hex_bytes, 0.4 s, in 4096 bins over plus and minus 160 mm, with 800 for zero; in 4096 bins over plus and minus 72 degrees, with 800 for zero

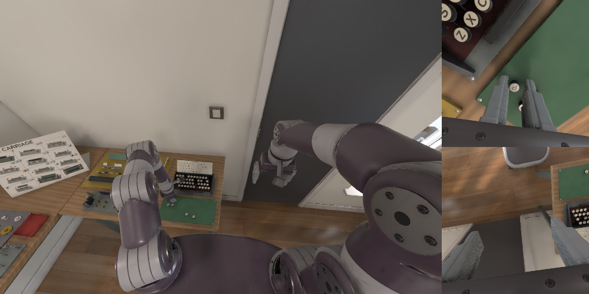R 173 489 286, 0 100 0, -100 0 9, 94. L -288 904 403, 0 100 0, 42 0 -91, 22. Base. Camera 931, 0 74 67, 100 0 0

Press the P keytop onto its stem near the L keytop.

7FC800801800800800000802802862800800800C41800800800
